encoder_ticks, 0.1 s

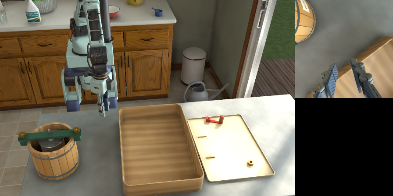R joints -19 38 -12 83 8 60 120, 585 102 232, 0 -1 -100, -90 43 -1, 31. Torso joints 439. Base. Camera 1633 152 1092, -79 11 -61, 14 99 0
1835,2476,1908,2996,2142,2729,3414,31,439,0,0,2048

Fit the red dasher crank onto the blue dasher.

1795,2481,1938,3009,2123,2707,3366,31,439,0,0,2048
